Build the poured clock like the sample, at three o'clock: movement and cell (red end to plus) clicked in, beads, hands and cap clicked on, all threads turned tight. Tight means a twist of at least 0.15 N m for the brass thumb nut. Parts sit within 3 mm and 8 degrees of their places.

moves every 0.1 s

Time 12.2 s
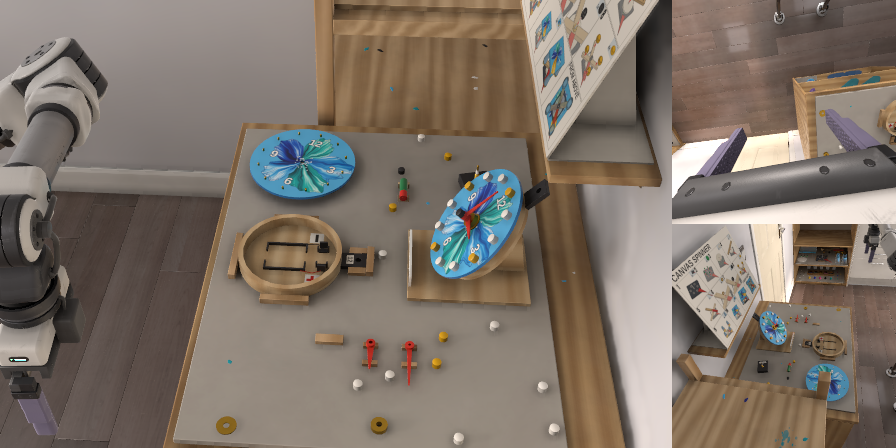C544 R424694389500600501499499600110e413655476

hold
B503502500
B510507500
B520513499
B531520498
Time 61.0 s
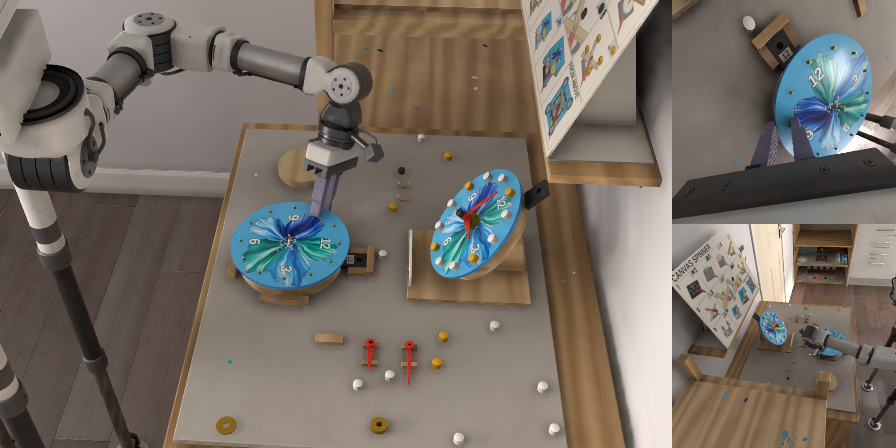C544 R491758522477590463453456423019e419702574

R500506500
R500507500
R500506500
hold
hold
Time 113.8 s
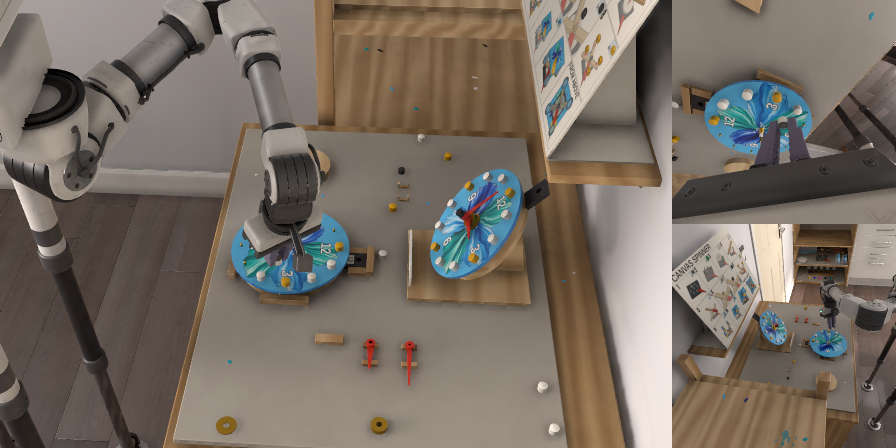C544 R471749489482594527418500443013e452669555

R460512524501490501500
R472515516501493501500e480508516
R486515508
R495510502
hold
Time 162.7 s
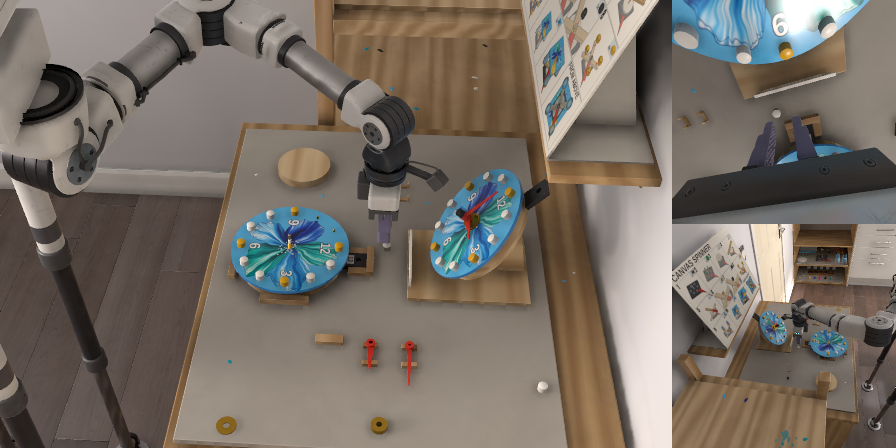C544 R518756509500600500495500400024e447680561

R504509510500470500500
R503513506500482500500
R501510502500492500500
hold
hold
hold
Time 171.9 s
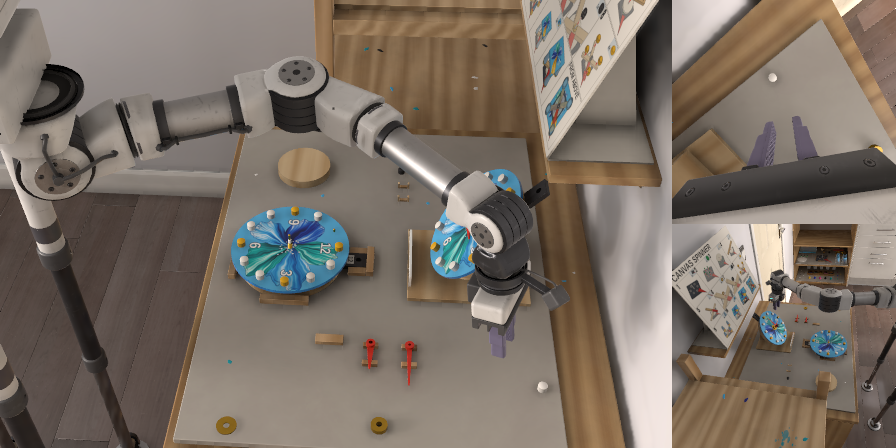C544 R561751443512599491452498412025e486685510

R546512480500509497500
R539520484500508497500
R525524491500505498500
R512520497
R504511501
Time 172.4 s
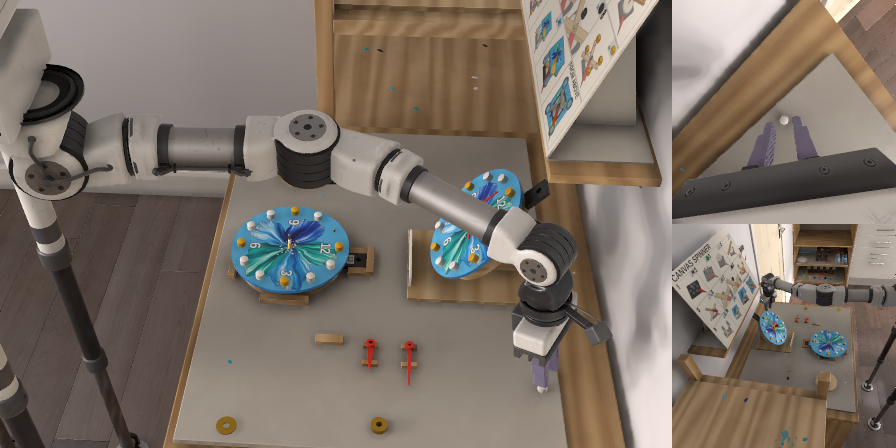C544 R575760437514599490444500417025e489693489

R501504501500500499500
hold
hold
hold
R501507500
R501514499
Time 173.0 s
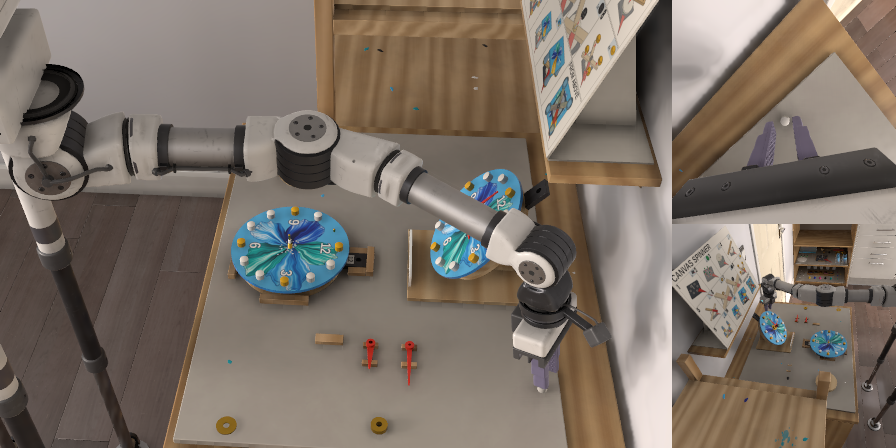C544 R575761437514598490444500417025e489694489

R500517499
R500513500
R500509501
R501506500
hold
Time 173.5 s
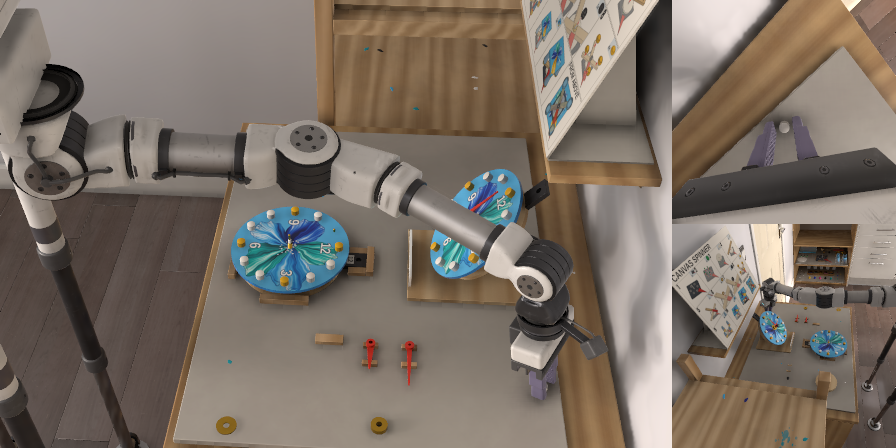C544 R575767437514598490444500417025e489698487

hold
hold
R500499500500500500476
hold
R500500500
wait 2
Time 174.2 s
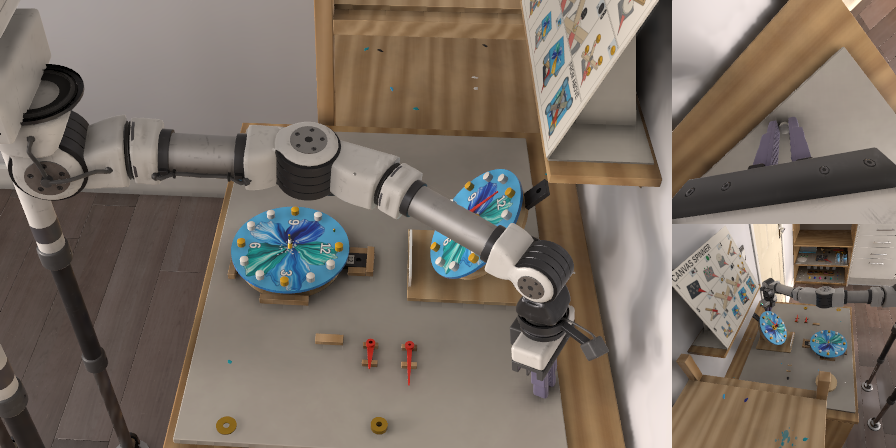C544 R575767437514598490444500417013e489698487

hold
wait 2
R499489501
R497476501
R491463504
R481460508
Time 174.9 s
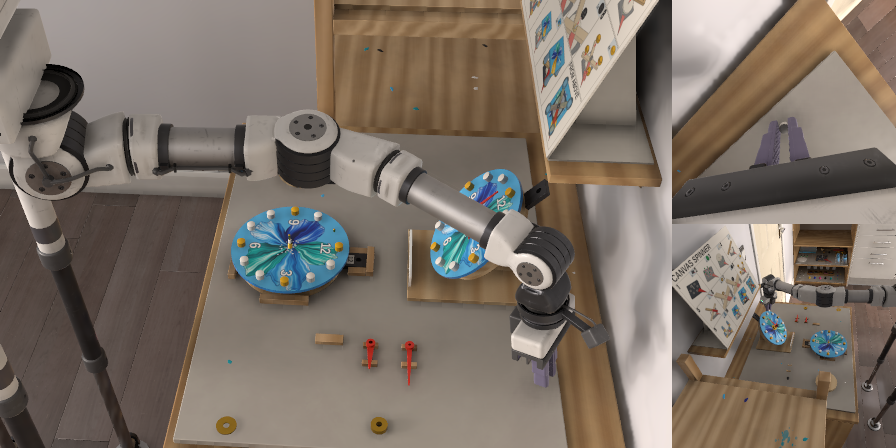C544 R574759438515598490444500417013e489693491

R469467515
R457479520
R451491525
R450497529
R452500534
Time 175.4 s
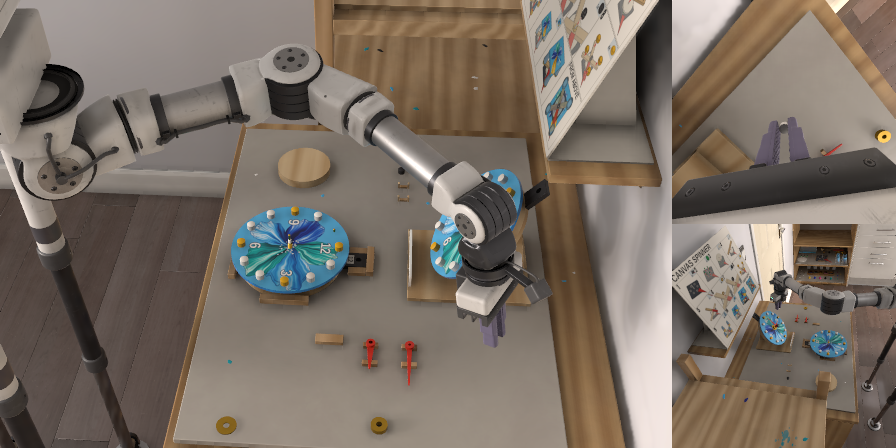C544 R553749448515598490444500417013e483683519

R455500538e474496553
R458500541
R460501543
R462501545
R463501547
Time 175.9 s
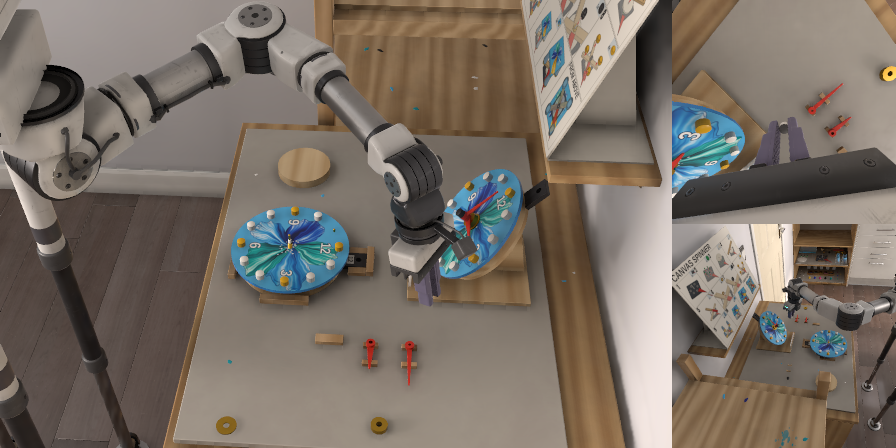C544 R532749468515598490444500417013e467681544

R464500548
R465500548
R465500547
R465501547
R465501547
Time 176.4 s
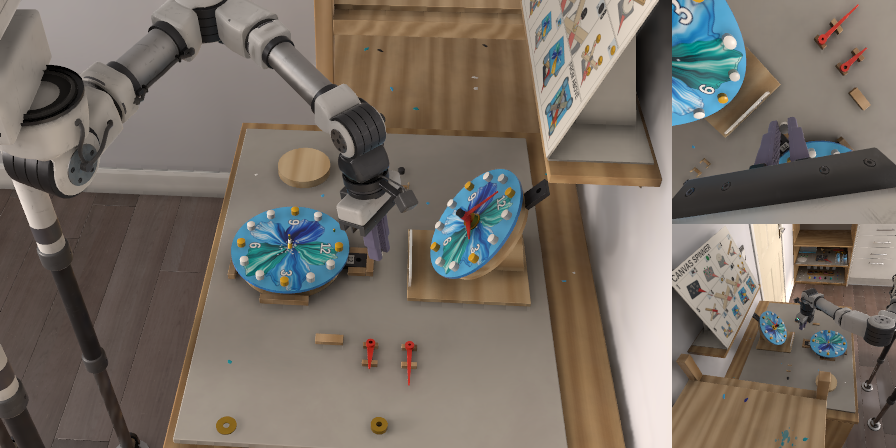C544 R513749492515598490444500417013e444679563

R466503547
R467507544
R470512540
R480515527
R490516515
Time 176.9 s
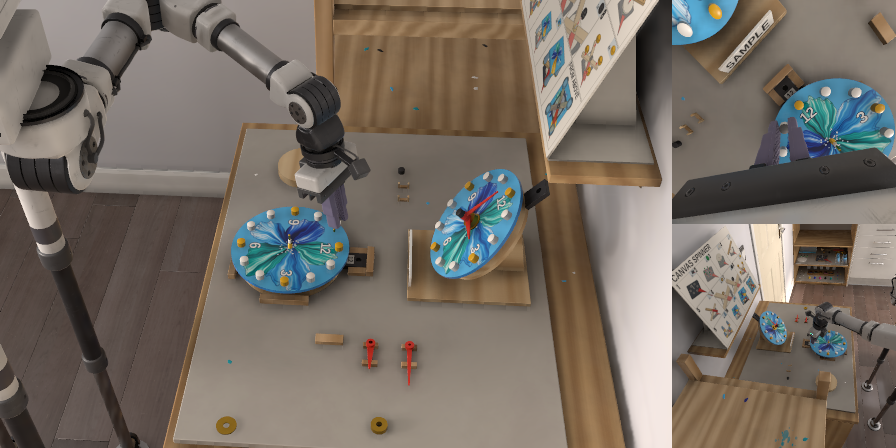C544 R498753512514598489444499417013e420680573

R496511505501500500500
hold
hold
hold
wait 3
R501502500
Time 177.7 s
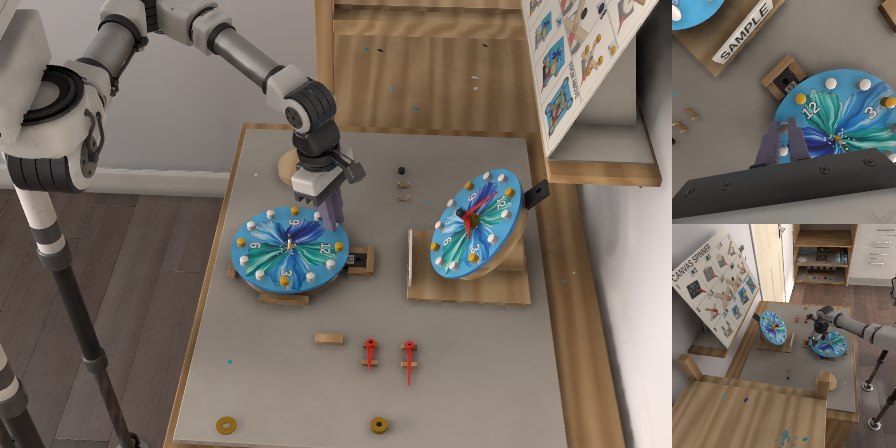C544 R497756513514598490444500417013e419681573

R502503500
R502505500
R501506500
R500506499
R500506499
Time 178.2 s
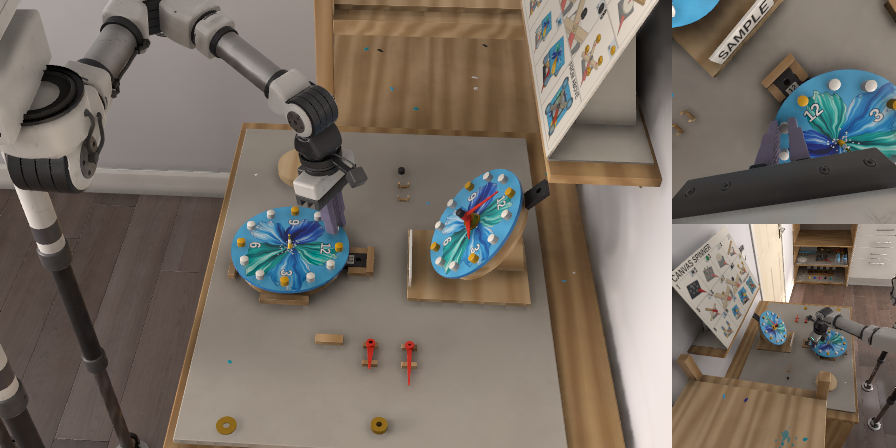C544 R498758513514598490444500417013e420682573

R500507500
R500508500
hold
hold
R500503500
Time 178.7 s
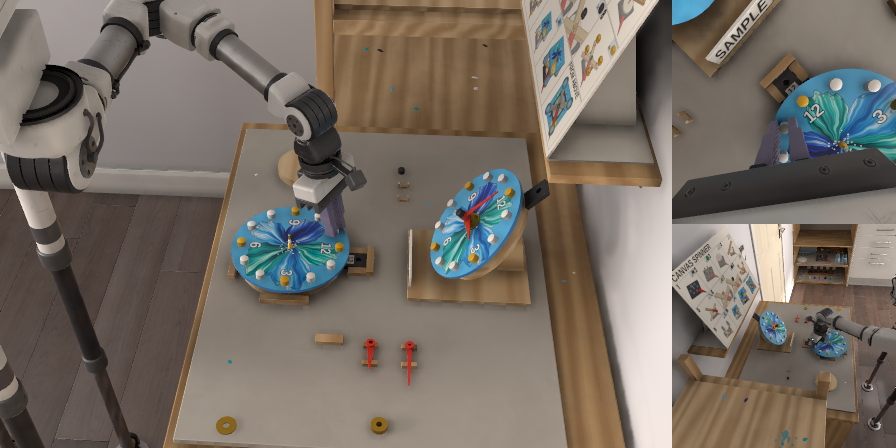C544 R498759513515598490444500417013e420683573

R500501500
R500499500
R500497500
R500497500
hold
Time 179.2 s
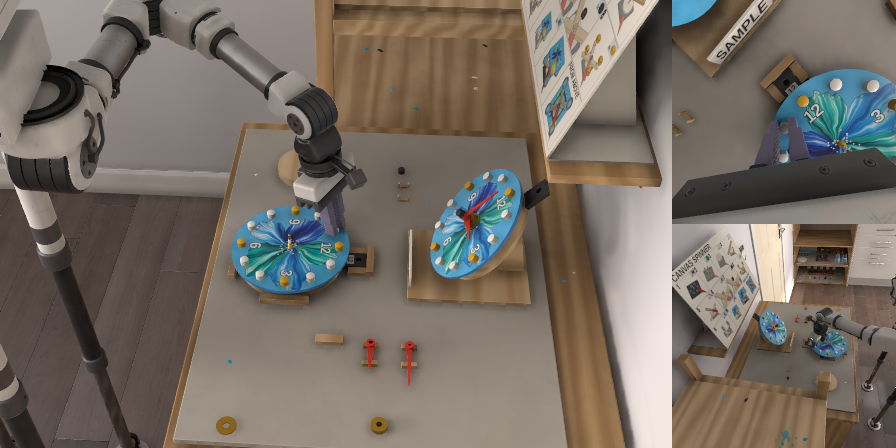C544 R498759513514598490444500417013e420683573

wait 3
R500501501
R500502501500500500512
hold
hold
R500500500
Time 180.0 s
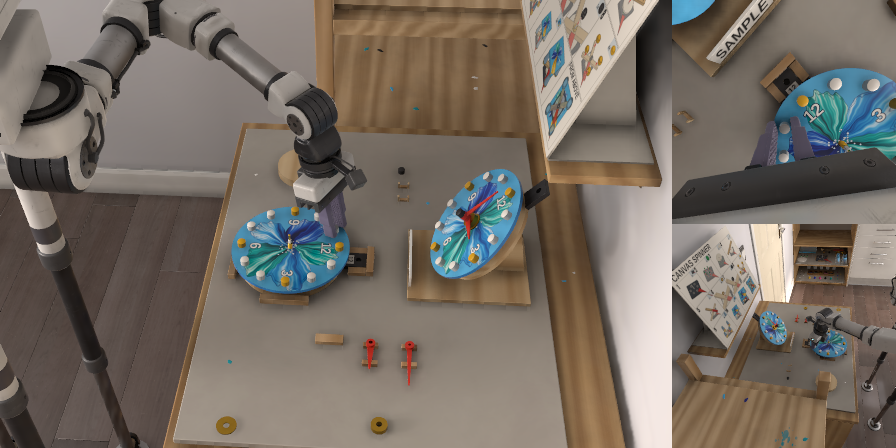C544 R498759513515598490444500417025e419683573

hold
hold
R499491498
R498483495500500500517
R492479482500500501500
R486483468501500502500
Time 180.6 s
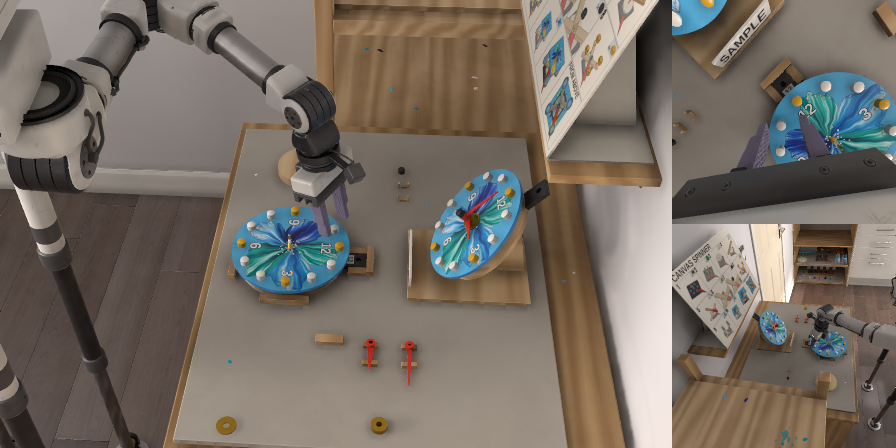C544 R496754510514599490444500417042e420680573

R481488457
R479494452501500502500e528492489
R477498449501500503500e535495486
R477500448502500503500e541496483
R477500448502500503500
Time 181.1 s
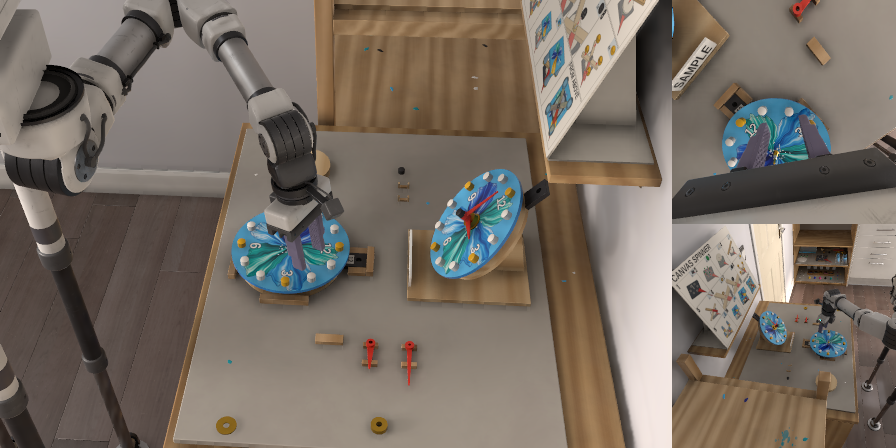C544 R486750487510599493444500417042e435675567

R477500447
R476500448501501502500
R476500448501501503500
R476500448501500503500
R477501447501500503500
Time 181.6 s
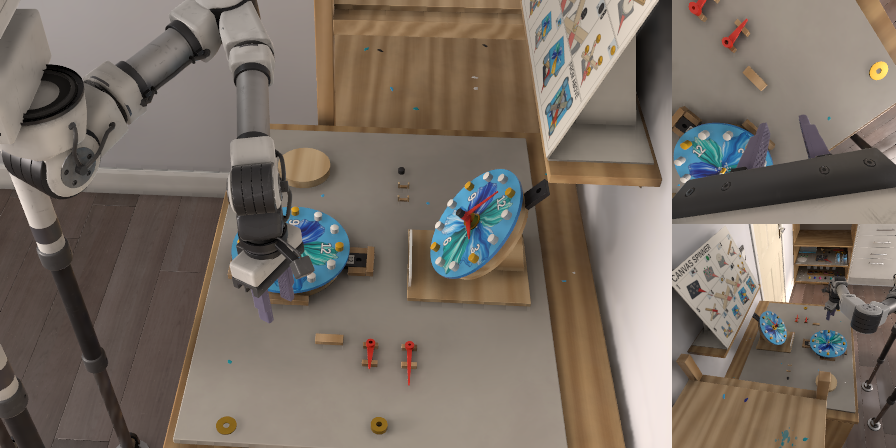C544 R474750460506600496443500418042e460673550

R477501448501500503500
R477501448501500503500
R476502449501500502500
R477506451501500502500
R479514455501500502500
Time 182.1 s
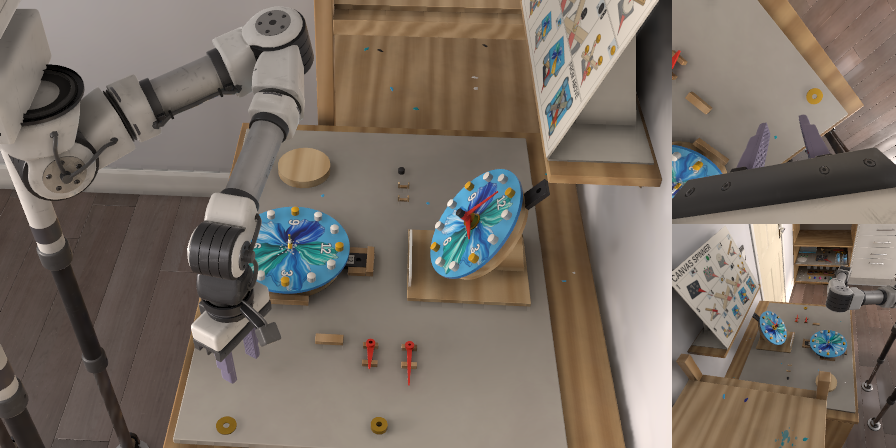C544 R463752434502600499443500417042e480673521

R483520462501500502500
R489522476
R495519489
R499512497
hold
